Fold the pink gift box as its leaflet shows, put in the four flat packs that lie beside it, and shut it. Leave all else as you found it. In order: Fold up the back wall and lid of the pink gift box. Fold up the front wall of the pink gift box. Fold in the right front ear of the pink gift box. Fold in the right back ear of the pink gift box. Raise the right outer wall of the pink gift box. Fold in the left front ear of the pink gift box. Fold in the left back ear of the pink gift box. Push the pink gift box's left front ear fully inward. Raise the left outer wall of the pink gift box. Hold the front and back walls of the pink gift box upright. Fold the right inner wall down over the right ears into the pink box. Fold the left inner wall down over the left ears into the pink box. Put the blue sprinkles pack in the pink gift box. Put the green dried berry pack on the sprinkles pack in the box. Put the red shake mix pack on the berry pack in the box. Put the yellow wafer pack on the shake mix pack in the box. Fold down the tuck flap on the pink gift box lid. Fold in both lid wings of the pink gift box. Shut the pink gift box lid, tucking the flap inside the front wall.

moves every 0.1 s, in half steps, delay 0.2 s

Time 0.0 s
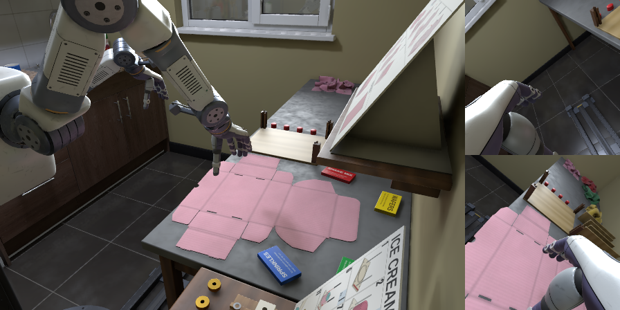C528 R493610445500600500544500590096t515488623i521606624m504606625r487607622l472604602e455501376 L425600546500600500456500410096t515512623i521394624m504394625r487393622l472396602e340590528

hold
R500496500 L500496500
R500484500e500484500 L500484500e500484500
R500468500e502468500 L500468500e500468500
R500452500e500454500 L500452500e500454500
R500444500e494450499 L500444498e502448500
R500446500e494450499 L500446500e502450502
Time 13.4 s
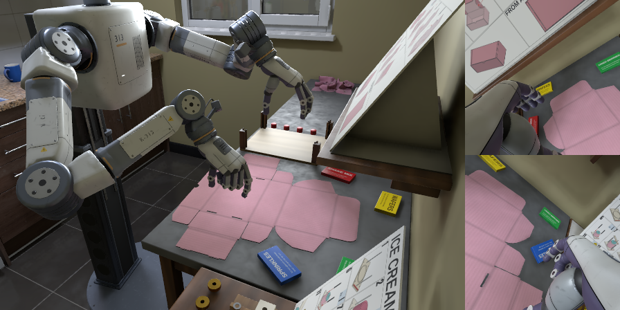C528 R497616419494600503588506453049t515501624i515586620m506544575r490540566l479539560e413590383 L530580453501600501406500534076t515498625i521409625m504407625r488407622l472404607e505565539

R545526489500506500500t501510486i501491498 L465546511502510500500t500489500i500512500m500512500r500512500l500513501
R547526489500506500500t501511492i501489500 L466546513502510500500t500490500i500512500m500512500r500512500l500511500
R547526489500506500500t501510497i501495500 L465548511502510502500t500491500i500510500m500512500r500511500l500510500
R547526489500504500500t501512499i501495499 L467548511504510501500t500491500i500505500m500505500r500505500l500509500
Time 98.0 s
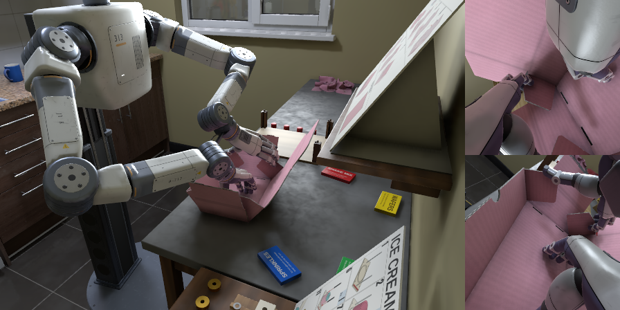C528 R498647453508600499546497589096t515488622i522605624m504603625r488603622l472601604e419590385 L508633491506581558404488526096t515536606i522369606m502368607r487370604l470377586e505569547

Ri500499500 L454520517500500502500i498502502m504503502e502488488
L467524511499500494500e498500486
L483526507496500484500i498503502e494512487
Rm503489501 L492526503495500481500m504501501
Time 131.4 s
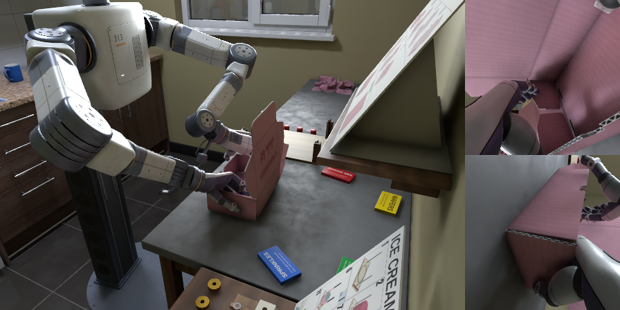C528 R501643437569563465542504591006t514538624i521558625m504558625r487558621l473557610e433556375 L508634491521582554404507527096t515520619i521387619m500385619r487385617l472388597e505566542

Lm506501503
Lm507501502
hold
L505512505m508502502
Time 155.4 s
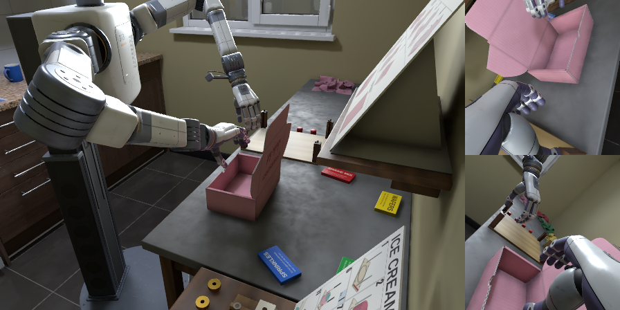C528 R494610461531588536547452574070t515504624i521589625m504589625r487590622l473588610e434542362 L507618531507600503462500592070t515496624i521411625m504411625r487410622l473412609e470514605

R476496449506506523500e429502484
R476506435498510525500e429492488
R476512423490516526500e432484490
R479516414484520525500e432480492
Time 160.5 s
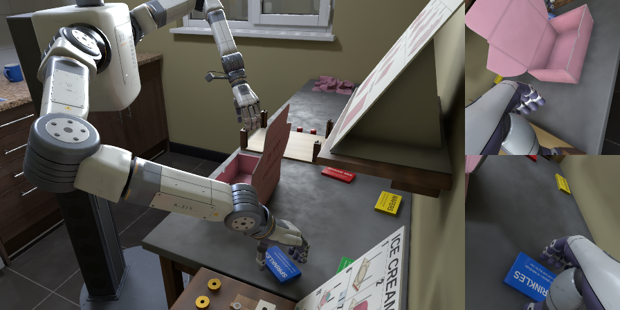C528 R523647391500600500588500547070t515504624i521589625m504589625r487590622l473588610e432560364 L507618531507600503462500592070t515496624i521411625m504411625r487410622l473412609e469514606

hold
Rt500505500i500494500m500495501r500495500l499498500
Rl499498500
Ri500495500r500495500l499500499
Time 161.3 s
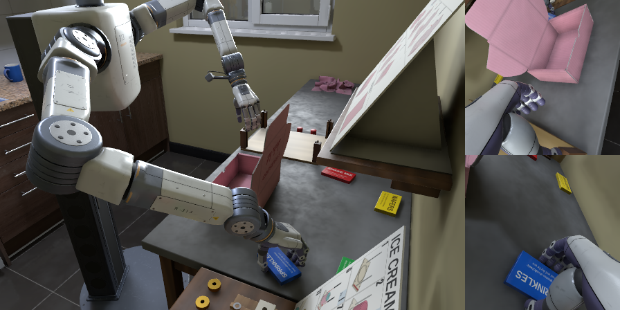C528 R523647391501600500588499547058t515510624i521581625m504585625r487582622l473583611e432561364 L507618531507600503462500592070t515496624i521411625m504411625r487410622l473412609e469514606

Rt500499500i501500500m500495500r500495500
Ri500501500m500495500r500499500
Rm500495500
Rt500501500m500495500r500501500
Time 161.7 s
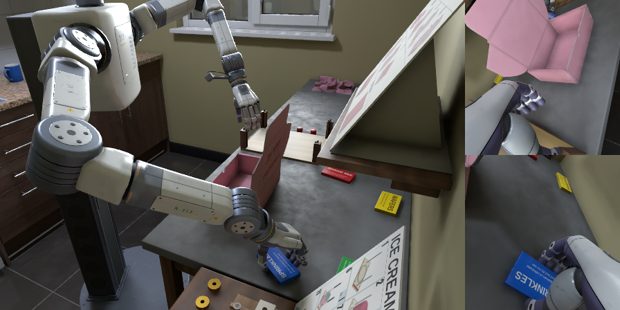C528 R523647391500600500588500547056t515509624i521579625m504581625r487578622l472590609e432561364 L507618531507600503462500592070t515496624i521411625m504411625r487410622l473412609e469514606

Rm500495500
Rm501500500
Rt500506500i500497500m500499500r500499500
Rt500511499i500495499m500498499
Rt501515499i500493499m500496499r500498500
Rt501513499
Rt501514499i500493500m500495500r500498500
Rr500497499
hold
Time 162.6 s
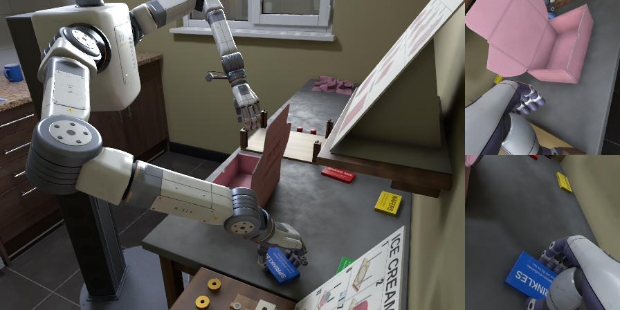C528 R523647391500600500588500547052t515511624i521578625m504578625r487578622l472590609e432560364 L507618531507600503462500592070t515496624i521411625m504411625r487410622l473412609e469514606

hold
R498482498
R498462498
R502462500
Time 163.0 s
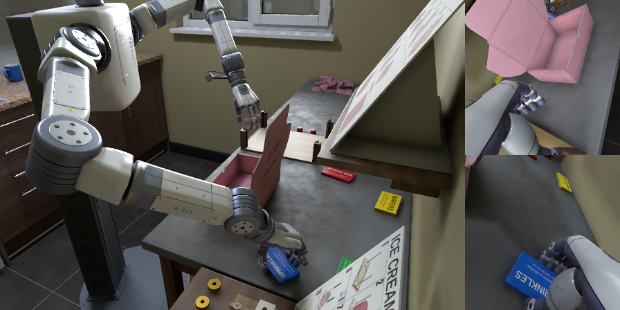C528 R523647391500600500588500547051t516511624i521578625m504577625r487577621l472590609e432560364 L507618531507600503462500592070t515496624i521411625m504411625r487410622l473412609e469514606

hold
R500496502t499514499r501499500
hold
hold
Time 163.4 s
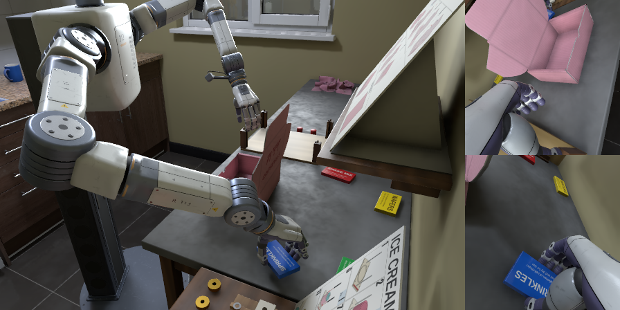C528 R522642391500600500588500547051t516512624i521578626m504577626r487577621l472590609e431558363 L507618531507600503462500592070t515496624i521411625m504411625r487410622l473412609e469514606

R457486513500498500500
R417470527500496500500
R392460537500496500500
R393460540500496500500
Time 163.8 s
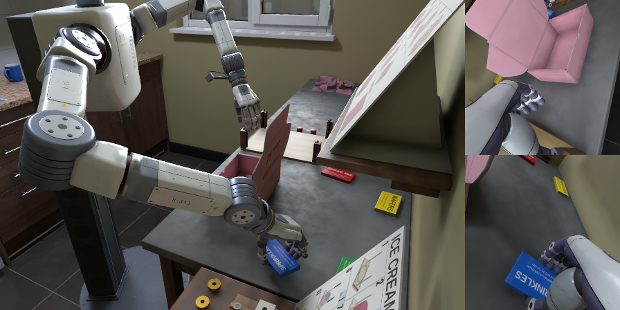C528 R518640393500600500588500548051t515512625i521578626m504578626r488578621l472590609e425553361 L508619531507600503462500592070t515496624i521411625m504411625r487410622l473412609e469514606

R396460546500494500500
R405462551502490502500
R417460567502484502500
R434460583500478502500
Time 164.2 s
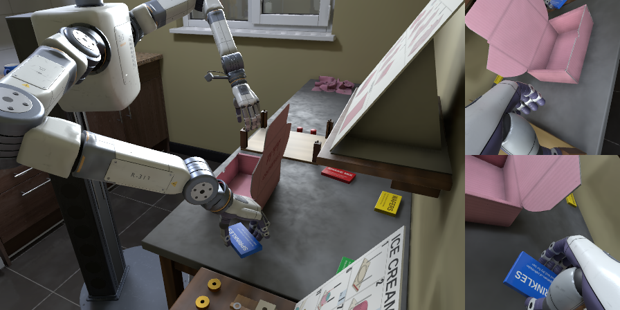C528 R497632401501600499586500551051t515512625i521578626m504578626r488578621l472590609e412540357 L507618531507600503462500592070t515496624i521411625m504411625r487410622l473412609e469514606

R458462599500476500500
R482470608500476500500
R507480614502476502500
R527488611500474502500e577568513
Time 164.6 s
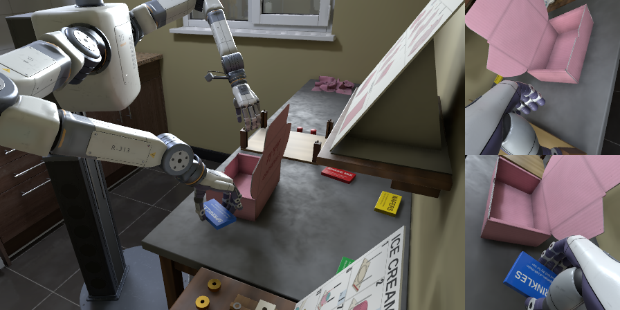C528 R485624419501600500577500563051t515512625i521578626m504578626r488578621l472590609e411539357 L507618531507600503462500592070t515496624i521411625m504411625r487410622l473412609e469514606

R539496609500472502500e594572522
R547500610500470500500
R551504608502470500500
R550504604502470500500
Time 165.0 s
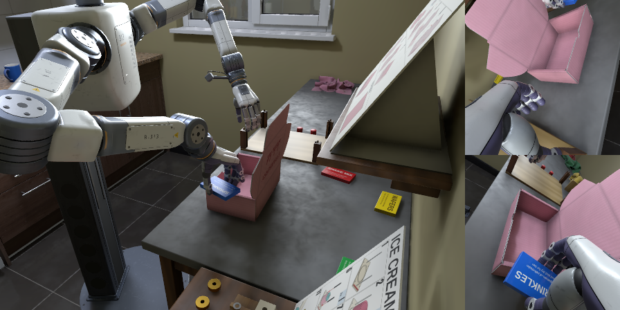C528 R490622441500600500564500577051t515512625i521578626m504578626r488578621l472590609e429554362 L507618531507600503462500592070t515496624i521411625m504411625r487410622l473412609e469514606

R547510596500468500500
R543522581500468500500
R532550552500480498500m501495499r499498500
R522578527
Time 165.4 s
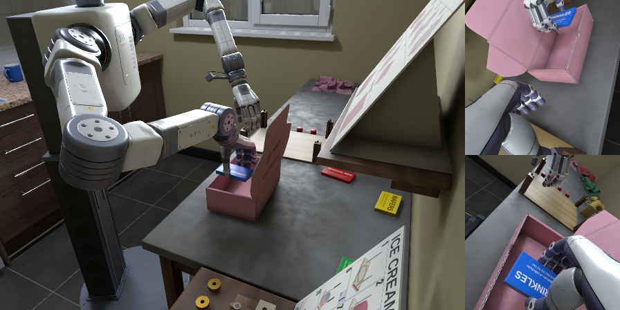C528 R500624461499600500546500589051t515512625i521578626m504578626r488578621l472590609e448565373 L507618531507600503462500592070t515496624i521411625m504411625r487410622l473412609e469514606

R509592509
R506586501
R502568500
R500546502
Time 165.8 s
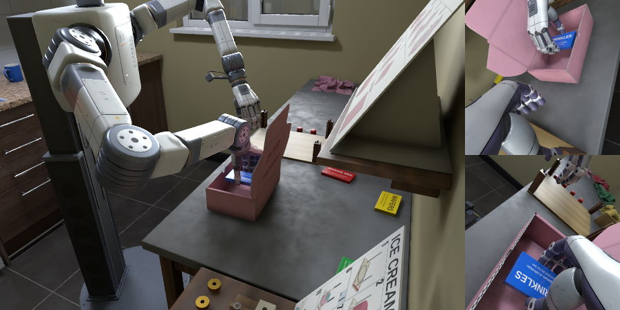C528 R504639467500600500541500591051t515512625i521578626m504578626r487578622l472590609e451573379 L507618531507600503462500592070t515496624i521411625m504411625r487410622l473412609e469514606

R500522500
hold
hold
hold
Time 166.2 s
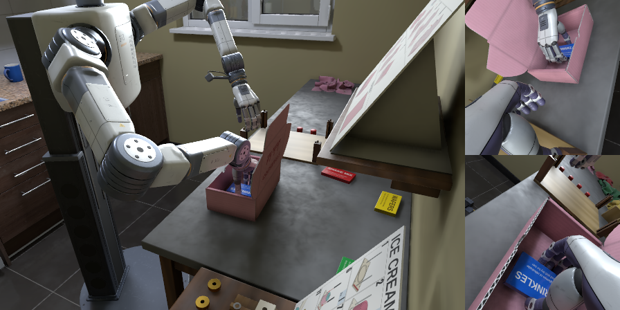C528 R505647467500600500541500591051t515511625i521577625m504577625r487577622l472590609e451576380 L507618531507600503462500592070t515496624i521411625m504411625r487410622l473412609e469514606

Rt499510499i500495499m500496499
Rt500504500i500498500m500499500r500499500
Rt500499500i500501500m500501500r500501500l500501500
Rt500497500i500503500m500504500r500504500l500503499
Rt500496500i500506500m500506500r500506500l500505498
Rt500492500i500512500m500512500r500510500l500506498
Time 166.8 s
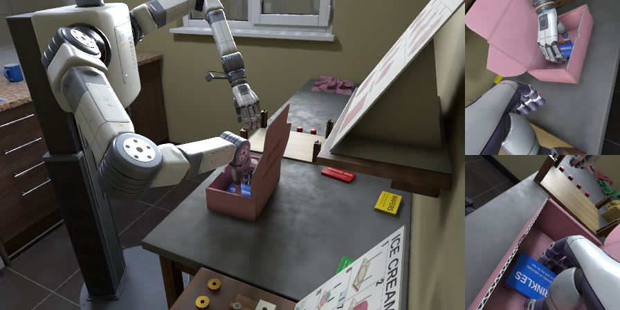C528 R505647467500600500541500591054t515509625i521578625m504579625r487579622l472591609e451576380 L507618531507600503462500592070t515496624i521411625m504411625r487410622l473412609e469514606

Rt500492500i500513500m500512500l500501499
Rt500493499i500511499m500510499l500497501
Rt500501500i499506499m500507500l500496502
Rt500501500i499500500m500502500
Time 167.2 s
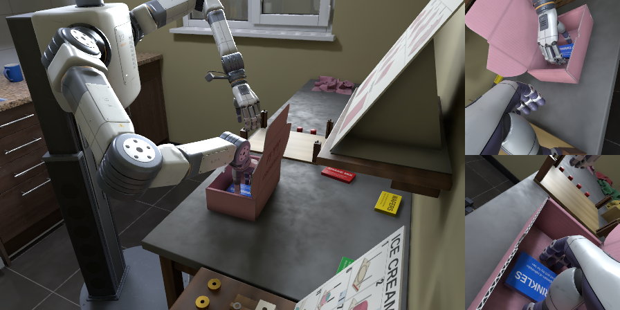C528 R505647467500600500541500591075t515501625i521592625m504590625r487588622l472594607e451576380 L507618531507600503462500592070t515496624i521411625m504411625r487410622l473412609e469514606

Rt500507501i500494501m500496501r501500500
Rt500511501i500491501m500494501
Rt500513500i500492500m500494500
Rt500511500i500494500m500495500
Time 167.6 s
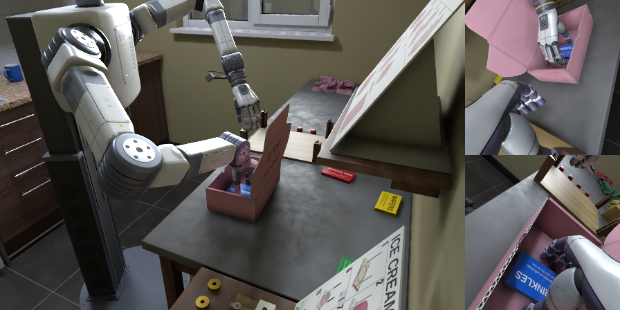C528 R505647467500600500541500591068t515505625i521588626m504589625r488589622l472591609e451576380 L507618531507600503462500592070t515496624i521411625m504411625r487410622l473412609e469514606

R498478500t500509499i500496500
R496434501t500505499i500499500m499500500e504468485
R492396499t500499500i500498500m500495500r500488500l500494501e503452477
R479384497t500495500i500499500l501487501e496448472
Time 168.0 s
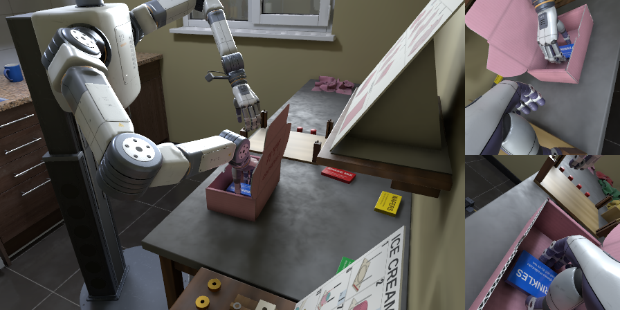C528 R504641467500600500541500591054t515515624i521583626m504585625r488589622l472591609e451573379 L507619531507600503462500592070t515496624i521411625m504411625r487410622l473412609e469514606

R469406482500506502500t500498500m500498500r500497500l500497500
R463438457500520502500t500502500i500501500m500503500r500509500l500506499
R457472430500532502500t500494500i500507500m500509500r500515500l500511498
R452486408500534500500t500493500m500507500r500508500l501504499
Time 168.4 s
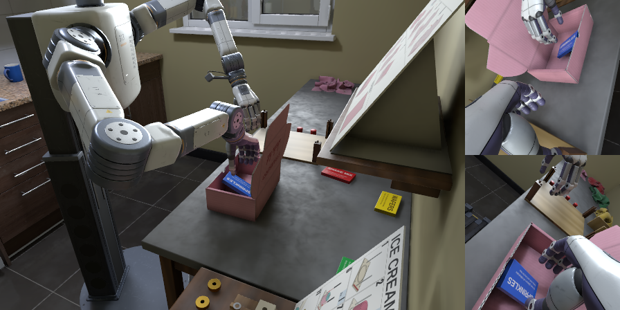C528 R499622463500600500546500589055t515512624i521583626m504582625r488583622l472586609e447564372 L507619531507600502462500592070t515496624i521411625m504411625r487410622l473412609e469514606

R448492397500534500500t500493500r500502500l501500500
R448494395500534500500
R454500396500534500500
R465504392500536500500
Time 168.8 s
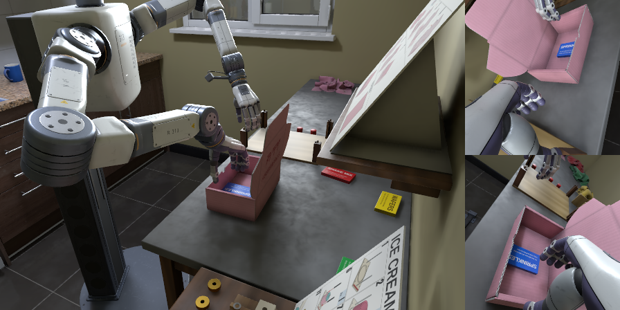C528 R489620444500600500566500575069t515505625i521589626m504589625r488590622l473590609e426552361 L507618531507600502462500592070t515496624i521411625m504411625r487410622l473412609e469514606

R481508390500536502500l500501500
R499512385500536502500
R517516386500536500500l499501500
R534520392498536500500
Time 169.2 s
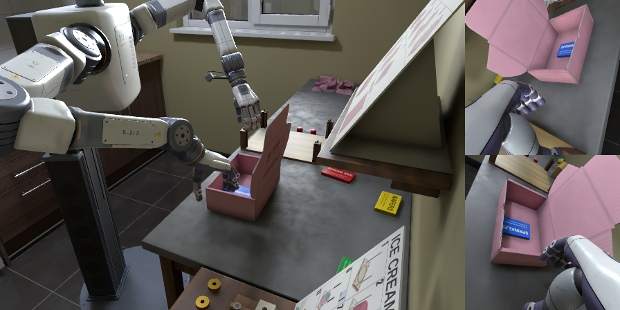C528 R484621421500600501583500556070t515504625i521589626m504589625r488590622l473591609e410538357 L507618531507600502462500592070t515496624i521411625m504411625r487410622l473412609e469514606

R553522407498538500500
R570522431500538500500
R587524448500540500500
R601526458500540500500
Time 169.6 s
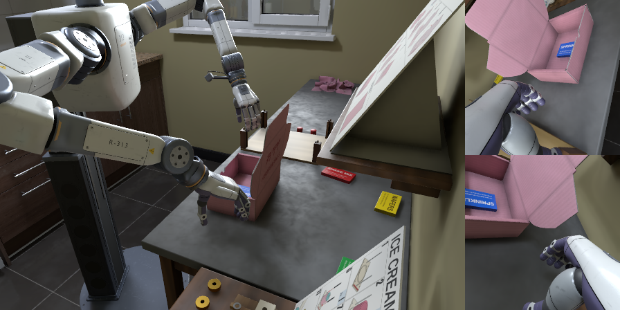C528 R494626402500600500594500533070t515504625i521589626m504589625r488590622l472591609e409537357 L507618531507600503462500592070t515496624i521411625m504411625r487410622l473412609e469514606

R607528462498540500500
R610528463498538498500e573560517
R610528465498540498500
R611526469498540498500
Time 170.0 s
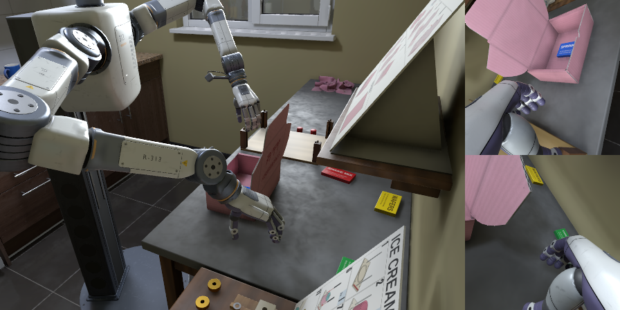C528 R514631394499600501600501506070t515504625i521589626m504589625r488590622l472591609e422549359 L507618531507600503462500592070t515496624i521411625m504411625r487410622l473412609e469514606

R611524471498540500500
R613522473500540500500
R609520473500540498500
R604518476498536498500
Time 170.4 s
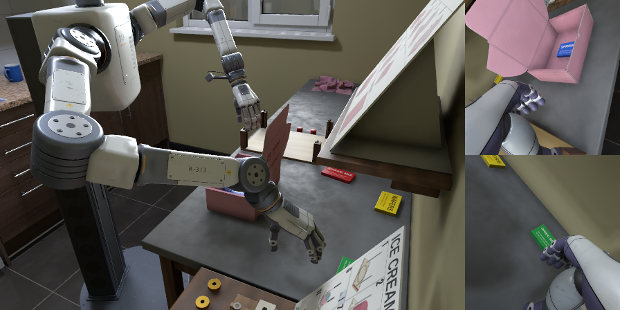C528 R536636387499600501598501478070t515504625i521589626m504589625r488590622l472591609e438561367 L507618531507600503462500592070t515496624i521411625m504411625r487410622l473412609e469514606

R598514477498534498500e587530564
R596512477498534500500e590522573
R576508480498528500500
R539506492
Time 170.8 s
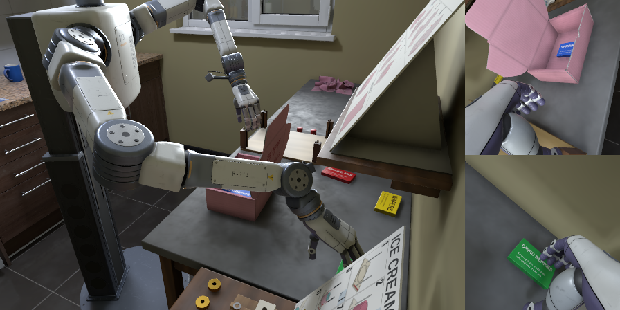C528 R556639382500600501589501455070t515504625i521589626m504589625r488590622l472591609e455568379 L507618531507600503462500592070t515496624i521411625m504411625r487410622l473412609e469514606

R512500498
hold
hold
R502518502
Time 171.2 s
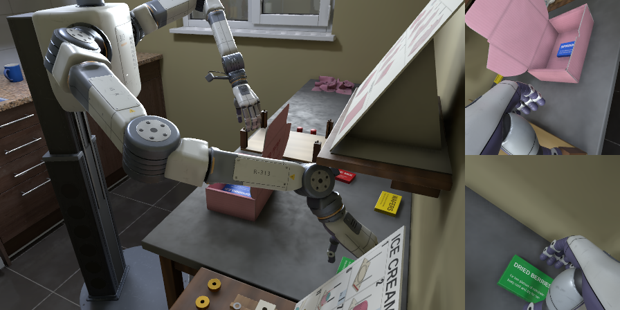C528 R561640381499600500586501449070t515504625i521589626m504589625r488590622l472591609e460569384 L507618531507600503462500592070t515496624i521411625m504411625r487410622l473412609e469514606

R503534504
R503540504
R502532500
R500520500
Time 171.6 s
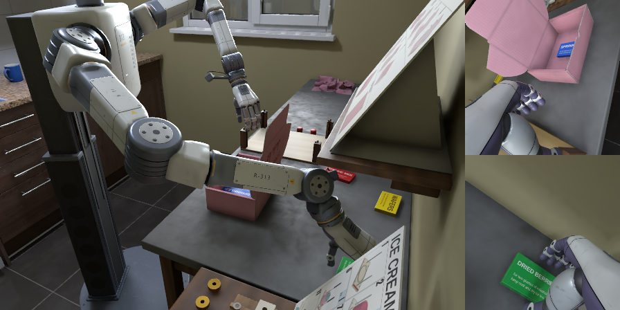C528 R562645381499600500586501449070t515504625i521589626m504589625r488590622l472591609e461571386 L507619531507600503462500592070t515496624i521411625m504411625r487410622l473412609e469514606

hold
hold
R500504500500500500500t500504500i500496500m500495501r500496500l500495501
hold
